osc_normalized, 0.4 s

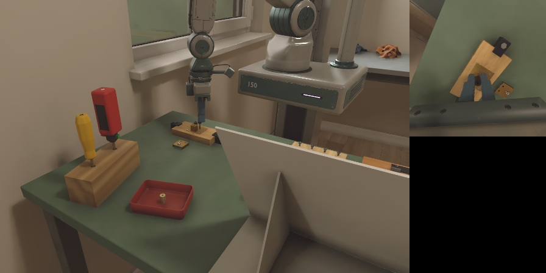R 344 -149 65, 0 0 -100, 74 68 0, 11. Base. Camera 1023 385 426, -71 -55 -45, -61 79 -1

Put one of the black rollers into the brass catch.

[-0.001, 0.002, -0.063, 0.000, 0.000, 0.000, 0.87, 0.000, 0.000, 0.000]
